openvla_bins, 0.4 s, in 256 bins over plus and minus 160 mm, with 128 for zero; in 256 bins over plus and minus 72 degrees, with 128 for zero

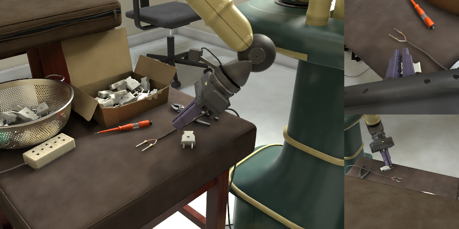R 15 17 799, -69 63 35, 0 -48 88, 5. Camera 464, -2 -87 -49

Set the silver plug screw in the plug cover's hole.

167 131 134 128 130 129 0
